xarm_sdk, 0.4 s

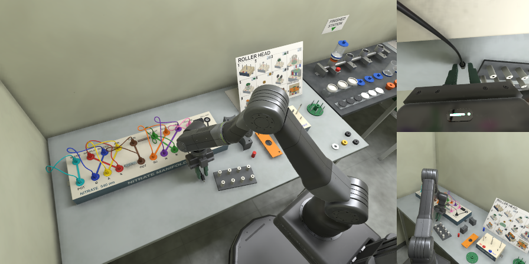R 492 234 29, -36 7 -93, -19 -98 1, 24. Base. Camera 131 595 1009, 45 -40 -80, -61 -79 5
arm.set_servo_cartesian([492.4, 234.3, 29.3, 179.7, 21.5, -11.3])
arm.set_gripper_position(187)
base.move(0.0, 0.0, 0.0)

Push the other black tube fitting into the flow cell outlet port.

arm.set_servo_cartesian([489.6, 234.6, 20.8, 179.7, 21.3, -11.4])
base.move(0.0, 0.1, 0.0)
